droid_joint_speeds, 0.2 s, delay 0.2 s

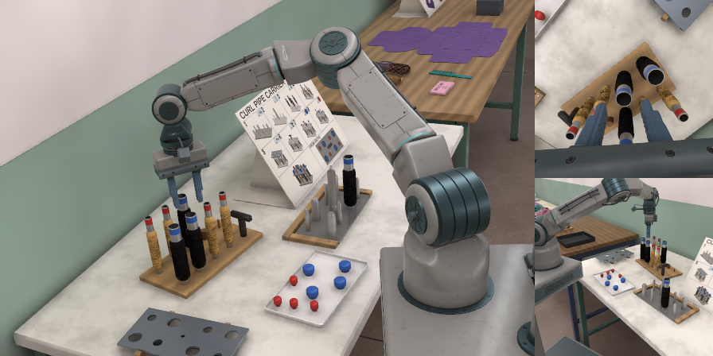R joints -115 -61 -111 83 -57 76 71, 581 -267 204, -1 0 -100, 88 47 -1, 41. Torso joints 571. Base. Camera 194 993 906, 14 -88 -46, -99 -11 -10

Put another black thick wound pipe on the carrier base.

[-0.02, -0.08, -0.07, 0.04, -0.07, -0.10, 0.03, 0.62, 0.000, 0.000, 0.000, 0.00]
